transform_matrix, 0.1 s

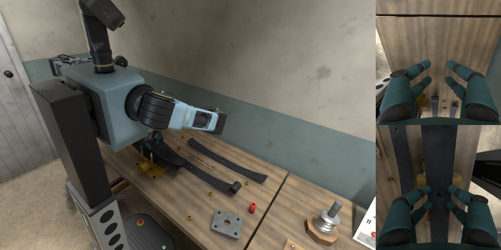R 214 9 162, 0 0 -100, -100 0 0, 30, tips 19 -21 131, 19 25 131, -19 25 131, -19 -21 131. L 363 430 235, 0 0 -100, 100 1 0, 28, tips 18 22 131, 19 -22 131, -19 -22 131, -19 22 131. Base. Camera -245 -627 740, 64 56 -52, 66 -75 2
right matrix: 0.001 -1.000 0.000 0.214 -1.000 -0.001 -0.002 0.009 0.002 0.000 -1.000 0.162; gripper: 0.030; thumb: 0.019 -0.021 0.131; index: 0.019 0.025 0.131; middle: -0.019 0.025 0.131; ring: -0.019 -0.021 0.131
left matrix: -0.007 1.000 -0.001 0.363 1.000 0.007 0.000 0.430 0.000 -0.001 -1.000 0.235; gripper: 0.028; thumb: 0.018 0.022 0.131; index: 0.019 -0.022 0.131; middle: -0.019 -0.022 0.131; ring: -0.019 0.022 0.131
base: 0.000 0.000 0.000

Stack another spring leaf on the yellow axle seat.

right matrix: 0.001 -1.000 -0.001 0.214 -1.000 -0.001 -0.002 0.009 0.002 0.001 -1.000 0.158; gripper: 0.016; thumb: 0.019 0.008 0.116; index: 0.019 -0.018 0.107; middle: -0.019 -0.018 0.107; ring: -0.019 0.020 0.106
left matrix: -0.007 1.000 -0.001 0.363 1.000 0.007 0.000 0.430 0.000 -0.001 -1.000 0.236; ring: -0.019 0.023 0.131
